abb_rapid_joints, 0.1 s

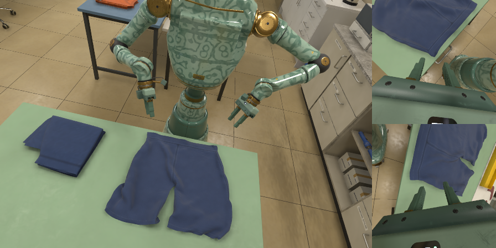R joints 6 41 -27 129 60 -89 -53, 380 -189 978, 43 30 -85, 71 47 53, 45. L joints 32 74 -73 135 47 -47 22, 315 211 972, 38 -42 -83, -86 -49 -14, 45. Torso joints 459. Base. Camera 1115 -17 1756, -68 0 -74, -15 98 14
T_ROB_R: MoveAbsJ [5.6,41.1,-26.9,128.7,59.8,-89.0,-53.0], vmax, fine, tool0;
T_ROB_R: g_MoveTo 45.5;
T_ROB_L: MoveAbsJ [32.4,73.9,-72.6,134.8,47.3,-47.5,22.3], vmax, fine, tool0;
T_ROB_L: g_MoveTo 45.3;
Set_torso [459.2];
Set_base [0.0,0.0,0.0];

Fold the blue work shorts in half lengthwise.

T_ROB_R: MoveAbsJ [15.2,38.4,-31.2,124.0,63.6,-94.9,-55.6], vmax, fine, tool0;
T_ROB_L: MoveAbsJ [33.6,67.2,-70.7,136.4,49.6,-61.5,36.6], vmax, fine, tool0;
Set_base [0.1,0.0,0.0];
